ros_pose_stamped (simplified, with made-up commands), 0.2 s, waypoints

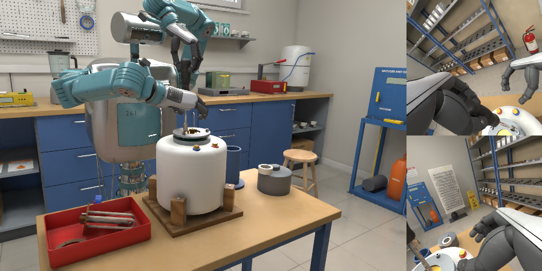R 596 -3 1091, -58 58 -57, 71 71 0, 46, tips 15 16 124, 21 77 126, 4 77 125. L 508 24 1215, 0 1 -100, -78 -63 0, 23, tips 16 -29 124, 21 -67 125, 4 -67 125. Base. Camera 1330 -410 1243, -82 51 -26, 52 85 3
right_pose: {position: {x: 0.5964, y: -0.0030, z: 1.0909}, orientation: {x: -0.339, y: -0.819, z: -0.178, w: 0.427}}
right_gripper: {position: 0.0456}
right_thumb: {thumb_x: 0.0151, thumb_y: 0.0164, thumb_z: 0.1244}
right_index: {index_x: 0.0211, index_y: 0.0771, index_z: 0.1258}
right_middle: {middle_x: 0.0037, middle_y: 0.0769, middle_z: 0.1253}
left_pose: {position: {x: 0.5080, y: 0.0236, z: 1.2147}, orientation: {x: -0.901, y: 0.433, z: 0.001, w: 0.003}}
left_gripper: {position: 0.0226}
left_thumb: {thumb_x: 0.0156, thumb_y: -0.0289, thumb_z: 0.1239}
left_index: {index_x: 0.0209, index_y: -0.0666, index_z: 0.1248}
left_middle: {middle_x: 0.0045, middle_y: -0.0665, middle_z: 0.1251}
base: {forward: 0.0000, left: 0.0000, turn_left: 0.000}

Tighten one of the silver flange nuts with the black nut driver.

right_pose: {position: {x: 0.5962, y: -0.0033, z: 1.0910}, orientation: {x: -0.338, y: -0.822, z: -0.176, w: 0.424}}
right_gripper: {position: 0.0459}
right_thumb: {thumb_x: 0.0152, thumb_y: 0.0159, thumb_z: 0.1243}
left_pose: {position: {x: 0.5081, y: 0.0202, z: 1.2137}, orientation: {x: -0.901, y: 0.433, z: 0.013, w: 0.000}}
left_gripper: {position: 0.0076}
left_thumb: {thumb_x: 0.0181, thumb_y: -0.0501, thumb_z: 0.1168}
left_index: {index_x: 0.0202, index_y: -0.0538, index_z: 0.1208}
left_middle: {middle_x: 0.0048, middle_y: -0.0585, middle_z: 0.1220}
base: {forward: -0.0001, left: -0.0002, turn_left: 0.000}
